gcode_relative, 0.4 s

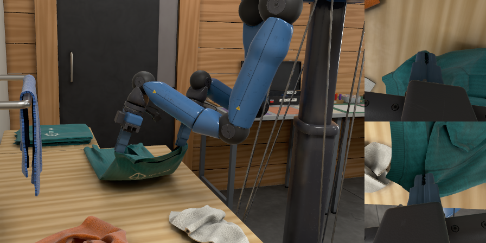R 327 0 985, 26 28 -92, 44 -89 -14, 3. L 522 78 982, 31 12 -94, 35 -94 -1, 4. Base. Camera 328 1358 1384, 0 -97 -23, -100 -1 4

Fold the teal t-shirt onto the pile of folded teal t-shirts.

T1 G91 G1 X9.1 Y-21.7 Z50.2 A2.8 B1.2 C-0.4 S0.9
T2 G91 G1 X9.2 Y-21.8 Z51.2 A0.0 B0.0 C0.0 S1.9
